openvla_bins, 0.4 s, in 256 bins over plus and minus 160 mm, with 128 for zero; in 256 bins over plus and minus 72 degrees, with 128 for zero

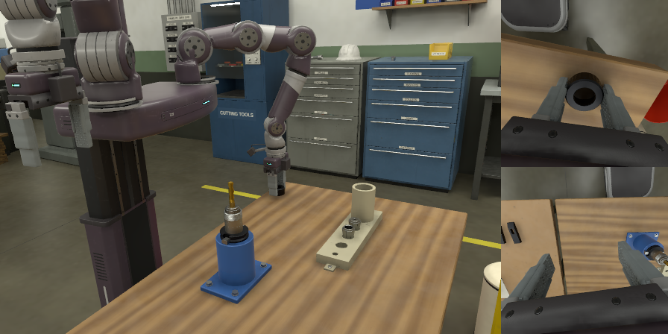R -307 -30 634, 5 94 33, 38 -32 87, 94. L 93 76 1363, 6 94 33, 52 -32 80, 49. Base. Camera 538, -5 -94 -32

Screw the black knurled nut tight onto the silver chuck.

128 128 128 128 128 128 255 121 105 98 128 122 126 107 128 128 128
